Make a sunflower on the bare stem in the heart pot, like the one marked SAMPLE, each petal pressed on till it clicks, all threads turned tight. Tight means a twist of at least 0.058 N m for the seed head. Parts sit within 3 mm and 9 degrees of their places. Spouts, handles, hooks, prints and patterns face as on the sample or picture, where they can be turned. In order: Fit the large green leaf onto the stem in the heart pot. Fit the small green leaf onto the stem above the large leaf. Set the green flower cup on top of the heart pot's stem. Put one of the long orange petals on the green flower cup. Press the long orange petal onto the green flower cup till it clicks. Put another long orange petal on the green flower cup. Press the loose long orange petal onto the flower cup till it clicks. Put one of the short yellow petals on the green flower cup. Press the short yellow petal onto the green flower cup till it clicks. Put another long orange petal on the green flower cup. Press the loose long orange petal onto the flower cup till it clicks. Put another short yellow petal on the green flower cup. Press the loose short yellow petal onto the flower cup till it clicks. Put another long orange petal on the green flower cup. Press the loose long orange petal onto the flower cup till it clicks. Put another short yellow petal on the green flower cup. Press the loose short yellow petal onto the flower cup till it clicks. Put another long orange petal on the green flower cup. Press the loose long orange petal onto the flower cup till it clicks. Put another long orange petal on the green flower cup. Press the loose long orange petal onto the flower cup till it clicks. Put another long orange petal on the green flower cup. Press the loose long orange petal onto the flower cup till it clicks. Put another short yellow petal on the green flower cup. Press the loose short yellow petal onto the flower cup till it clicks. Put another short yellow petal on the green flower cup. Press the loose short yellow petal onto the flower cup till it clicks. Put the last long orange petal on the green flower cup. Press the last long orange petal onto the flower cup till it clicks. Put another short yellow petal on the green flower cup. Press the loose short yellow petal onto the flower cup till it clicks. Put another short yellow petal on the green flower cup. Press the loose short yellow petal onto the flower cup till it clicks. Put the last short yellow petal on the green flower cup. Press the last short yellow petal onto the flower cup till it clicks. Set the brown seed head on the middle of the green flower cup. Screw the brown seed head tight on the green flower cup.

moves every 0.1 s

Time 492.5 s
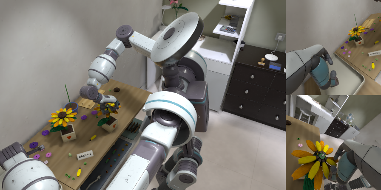C540 R447771523506600494588497548014t524534633i526583635m508554592e474668592 L368733396500600500566500425014t524466633i526418635m509446593e466672298

R499490501
R495488503500499502500
R489490505500499505500e505488503
R483495507500499509500e506489504
R481499508500499510500
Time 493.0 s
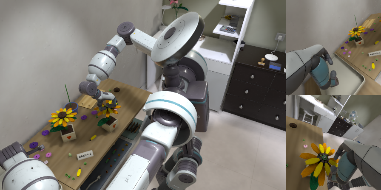C540 R441766525497600494587506549014t524534633i526583635m508554592e476664593 L368733396500600500566500425014t524466633i526418635m509446593e466671298

R484502508500499509500
R488503505500499506500
R494507502500499503500
R499510501
R501508501500500501500
